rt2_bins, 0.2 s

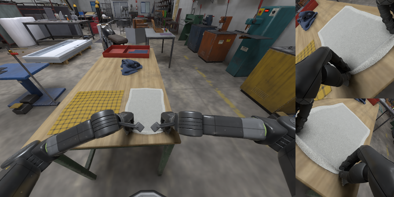R 439 -87 817, 0 6 -100, 98 18 1, 0, tips 15 39 125, 21 53 126, 4 54 125, -13 47 122, -27 49 109. L 440 84 817, 0 -5 -100, -98 18 -1, 1, tips 15 -38 125, 21 -52 126, 4 -54 125, -13 -47 121, -28 -49 109. Base. Camera 166 -1 1268, 74 -1 -67, -1 -100 0

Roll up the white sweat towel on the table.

0 128 128 128 128 128 128 255 128 130 126 128 126 127 128 127 127 128 128 128 128 128 128 128 128 129 128 128 128 255 128 128 128 128 128 128 128 128 128 128 128 128 128 128 128 128 128 128
